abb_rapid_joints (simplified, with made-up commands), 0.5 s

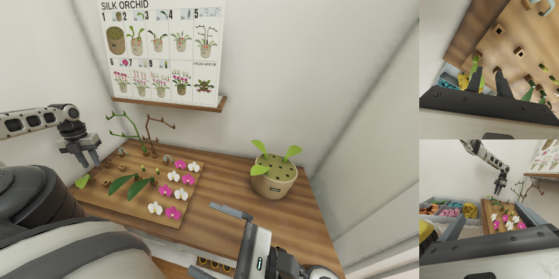R joints 32 31 -77 121 116 -24 79, 202 125 179, -24 97 2, 89 21 42, 110. L joints 85 111 -101 77 97 -83 14, 159 663 110, -9 -9 -99, 75 -66 -1, 30. Torso joints 480. Base. Head 35 36. Camera 111 51 519, 66 47 -59, 58 -82 0
T_ROB_R: MoveAbsJ [31.5,31.1,-76.9,121.0,115.6,-23.7,79.1], v10, fine, tool0;
T_ROB_R: g_MoveTo 110.0;
T_ROB_L: MoveAbsJ [84.9,111.4,-100.7,77.4,96.7,-82.6,13.8], v10, fine, tool0;
T_ROB_L: g_MoveTo 30.2;
Set_torso [480.5];
Set_base [0.0,0.0,0.0];
Set_head [35.3,36.3];

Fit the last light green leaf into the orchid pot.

T_ROB_R: MoveAbsJ [31.3,31.1,-76.8,120.9,115.7,-23.8,78.9], v10, fine, tool0;
T_ROB_L: MoveAbsJ [85.4,109.6,-105.7,67.7,99.8,-79.5,7.5], v100, fine, tool0;
Set_torso [481.3];
